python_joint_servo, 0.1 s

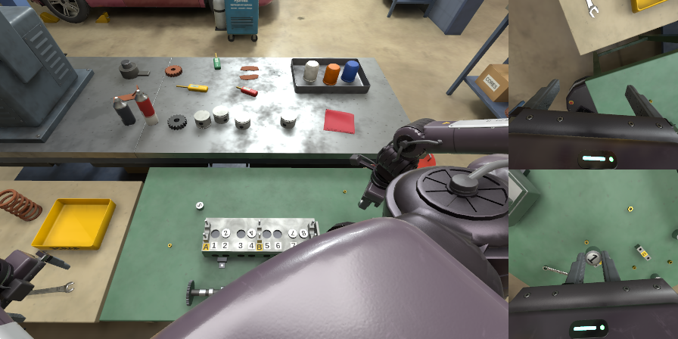R joints 67 112 -111 110 -47 -5 -116, 189 -531 141, 0 0 -100, 34 -94 0, 26. L joints 12 -5 22 98 -28 -110 36, 480 305 182, 0 0 -100, 50 -87 0, 110. Torso joints 835. Base. Head -36 54. Camera 114 -45 791, 47 -34 -81, -59 -81 0
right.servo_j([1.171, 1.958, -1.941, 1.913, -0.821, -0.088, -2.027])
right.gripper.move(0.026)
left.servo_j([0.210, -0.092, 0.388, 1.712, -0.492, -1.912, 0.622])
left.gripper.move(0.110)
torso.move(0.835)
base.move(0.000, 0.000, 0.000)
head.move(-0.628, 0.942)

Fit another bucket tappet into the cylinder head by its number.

right.servo_j([1.170, 1.961, -1.942, 1.914, -0.818, -0.088, -2.029])
right.gripper.move(0.001)
left.servo_j([0.208, -0.093, 0.387, 1.715, -0.492, -1.913, 0.623])
base.move(0.003, -0.001, 0.055)
